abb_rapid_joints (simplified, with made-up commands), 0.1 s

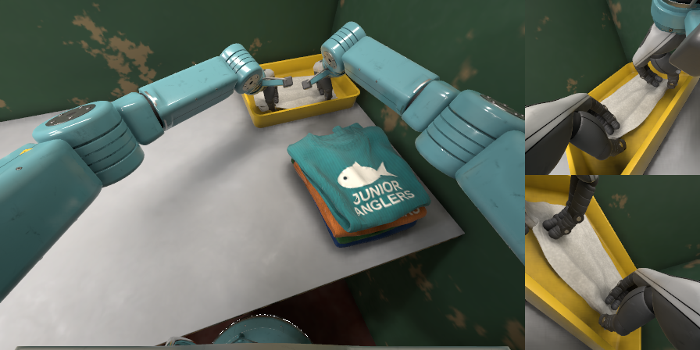R joints 87 10 -70 41 38 -58 20, 761 -186 29, 5 -30 -95, 98 18 0, 19, tips 15 29 124, 21 64 125, 4 63 125. L joints 85 2 -77 49 46 -48 57, 719 -32 29, 6 -29 -96, -100 5 -7, 20, tips 15 -29 124, 21 -64 125, 4 -64 126. Torso joints 200. Base. Head 0 56. Camera 186 0 460, 56 0 -83, 0 -100 0
T_ROB_R: MoveAbsJ [86.7,10.4,-70.4,40.8,38.4,-58.3,20.2], v10, fine, tool0;
T_ROB_R: g_MoveTo 19.2;
T_ROB_R: Set_thumb [15.2,29.4,124.2];
T_ROB_R: Set_index [21.1,63.9,125.1];
T_ROB_R: Set_middle [4.2,63.4,125.2];
T_ROB_L: MoveAbsJ [84.9,1.9,-76.9,48.7,46.3,-47.6,56.7], v10, fine, tool0;
T_ROB_L: g_MoveTo 19.5;
T_ROB_L: Set_thumb [15.1,-29.5,124.4];
T_ROB_L: Set_index [21.3,-63.7,125.2];
T_ROB_L: Set_middle [4.2,-64.3,125.6];
Set_torso [199.7];
Set_base [0.0,0.0,0.0];
Set_head [0.0,56.1];

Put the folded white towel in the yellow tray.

T_ROB_R: MoveAbsJ [87.1,10.6,-70.2,41.3,39.0,-60.0,19.8], v20, fine, tool0;
T_ROB_R: Set_thumb [15.1,29.5,124.2];
T_ROB_R: Set_index [21.0,64.4,125.5];
T_ROB_R: Set_middle [4.1,63.3,125.2];
T_ROB_L: MoveAbsJ [85.2,2.3,-76.4,49.9,47.5,-48.9,56.1], v50, fine, tool0;
T_ROB_L: Set_thumb [15.1,-29.6,124.4];
T_ROB_L: Set_index [21.3,-63.7,125.3];
T_ROB_L: Set_middle [4.1,-63.6,125.6];
Set_base [-0.1,0.2,0.0];
